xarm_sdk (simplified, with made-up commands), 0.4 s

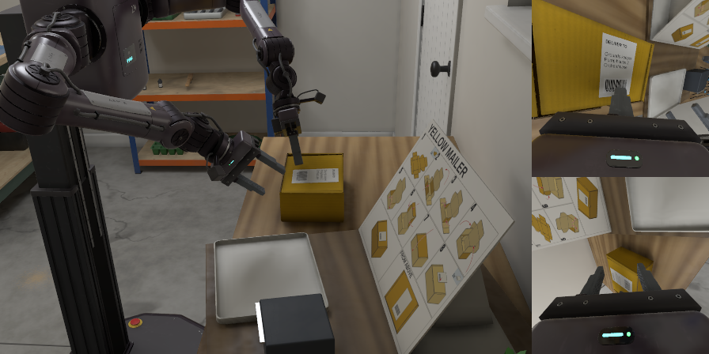R 474 -188 153, 71 28 -65, -67 -2 -74, 60. L 522 -7 116, 22 -51 -83, 4 -85 53, 0. Base. Camera 640 -1331 728, -14 89 -44, 99 12 -5
right.set_servo_cartesian([473.8, -187.9, 152.8, -131.3, 10.0, -77.3])
right.set_gripper_position(463)
left.set_servo_cartesian([522.0, -7.0, 115.9, 147.4, -9.6, 8.9])
left.set_gripper_position(0)
base.move(0.0, 0.0, 0.0)

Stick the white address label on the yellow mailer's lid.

right.set_servo_cartesian([473.5, -187.1, 153.3, -131.2, 9.9, -77.3])
left.set_servo_cartesian([520.9, 24.5, 143.4, 147.0, -1.6, 23.8])
left.set_gripper_position(132)
base.move(-0.1, 0.0, 0.0)
